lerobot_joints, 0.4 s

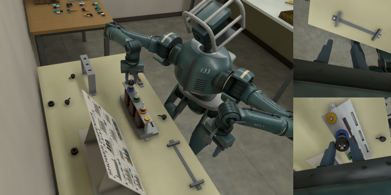R joints 100 66 -76 134 -70 103 -159, 303 -236 186, 0 0 -100, -77 64 0, 31. L joints 118 63 -96 109 109 -103 31, 400 291 231, 0 -1 -100, -30 -95 0, 44. Torso joints 293. Base. Camera 1009 407 995, -58 -43 -69, -67 74 9
{"right_j1.pos": 100.3, "right_j2.pos": 66.1, "right_j3.pos": -76.3, "right_j4.pos": 134.2, "right_j5.pos": -70.4, "right_j6.pos": 103.3, "right_j7.pos": -159.1, "right_grip.pos": 29, "left_j1.pos": 118.2, "left_j2.pos": 62.7, "left_j3.pos": -95.9, "left_j4.pos": 109.3, "left_j5.pos": 108.9, "left_j6.pos": -103.4, "left_j7.pos": 30.9, "left_grip.pos": 40, "t1.pos": 292.9, "forward.pos": 0.0, "left.pos": 0.0, "turn_left.pos": 0.0}

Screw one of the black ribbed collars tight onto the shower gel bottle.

{"right_j1.pos": 98.8, "right_j2.pos": 66.6, "right_j3.pos": -77.0, "right_j4.pos": 135.0, "right_j5.pos": -72.2, "right_j6.pos": 102.1, "right_j7.pos": -159.3, "right_grip.pos": 0, "left_j1.pos": 118.2, "left_j2.pos": 62.6, "left_j3.pos": -95.9, "left_j4.pos": 109.2, "left_j5.pos": 108.9, "left_j6.pos": -103.4, "left_j7.pos": 30.9, "left_grip.pos": 40, "t1.pos": 292.9, "forward.pos": 0.1, "left.pos": 0.0, "turn_left.pos": 0.0}
